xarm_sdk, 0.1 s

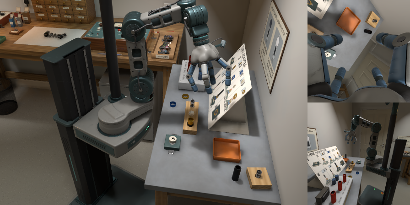R 433 164 326, 42 -17 -89, 24 -93 29, 102, tips 0 -59 158, 62 0 158, 0 62 158, -62 0 158. Base. Camera 738 -708 942, -43 66 -61, 84 54 -1
arm.set_servo_cartesian([433.4, 163.8, 325.9, 162.0, -20.1, 20.8])
arm.set_gripper_position(541)
arm.move_thumb(0.0, -59.1, 157.6)
arm.move_index(61.9, 0.0, 157.7)
arm.move_middle(0.0, 61.9, 157.7)
arm.move_ring(-61.9, 0.0, 157.8)
base.move(0.0, 0.0, 0.0)

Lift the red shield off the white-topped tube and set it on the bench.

arm.set_servo_cartesian([416.8, 217.7, 310.3, 165.4, -15.5, 34.8])
arm.set_gripper_position(433)
arm.move_thumb(0.0, -47.1, 157.6)
arm.move_index(49.9, 0.0, 157.7)
arm.move_middle(0.0, 49.9, 157.7)
arm.move_ring(-49.9, 0.0, 157.7)
base.move(0.3, 0.0, 0.0)
